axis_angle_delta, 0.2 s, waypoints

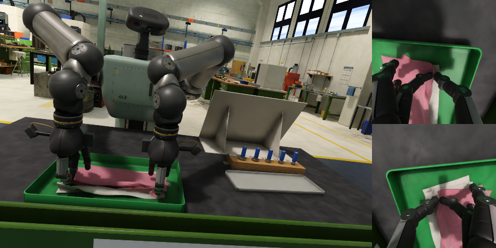R 613 -107 904, -5 0 -100, -100 3 5, 0, tips 0 1 143, 23 78 145, 0 18 143, -23 78 145. L 614 119 903, -6 0 -100, 100 -1 -6, 0, tips 0 8 145, 23 -77 145, 0 -9 147, -23 -77 145. Base. Camera 1156 82 1231, -95 15 -26, 11 98 15

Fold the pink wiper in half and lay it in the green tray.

right position: 0.1 -0.1 -0.1; thumb: 0.0 1.9 -1.3; index: 0.0 0.0 -0.1; middle: 0.0 -2.6 -1.1; ring: 0.0 0.0 -0.1
left position: 0.0 0.0 0.0; rotation: 0.06 -0.77 0.63 0.1; thumb: 0.0 -2.4 -1.4; index: 0.0 0.0 0.0; middle: 0.0 3.8 -2.5; ring: 0.0 0.0 0.0
base: 0.0 0.0 0.0
